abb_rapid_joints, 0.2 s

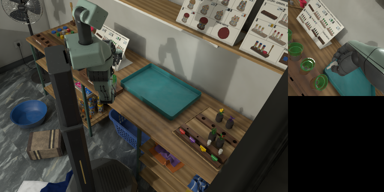R joints -71 23 122 -17 -109 16, 294 500 243, 1 0 -100, 71 70 1, 13, tips 20 39 148, 31 71 149, 8 71 150, -14 51 67. Torso joints 663. Base. Camera -116 -1086 1400, 28 68 -68, 93 -36 3
MoveAbsJ [-70.8,22.8,121.6,-16.7,-109.3,15.5], vmax, fine, tool0;
g_MoveTo 13.3;
Set_thumb [19.8,38.8,148.3];
Set_index [31.0,71.3,149.4];
Set_middle [7.7,71.1,149.8];
Set_ring [-14.2,51.4,67.2];
Set_torso [663.2];
Set_base [0.0,0.0,0.0];

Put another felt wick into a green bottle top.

MoveAbsJ [-76.2,26.6,116.5,-19.6,-108.7,19.3], vmax, fine, tool0;
g_MoveTo 0.0;
Set_thumb [20.7,44.9,146.9];
Set_index [30.2,69.8,149.1];
Set_middle [7.5,66.6,148.0];
Set_ring [-14.2,51.4,67.1];
Set_base [0.0,-0.1,0.0];
